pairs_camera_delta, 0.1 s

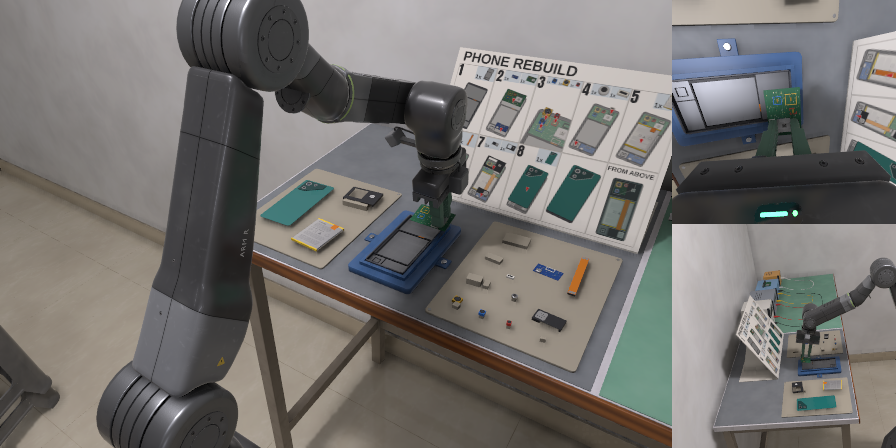R 189 -16 972, 16 70 69, 55 -65 53, 18. Base. Camera 602, -6 -82 -57

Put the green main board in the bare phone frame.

position x=-14 y=+3 z=+9 rotation rx=-6.2 ry=-3.2 rz=+5.2 grip=-8 | base forward=+0 left=+0 turn_left=+0.0
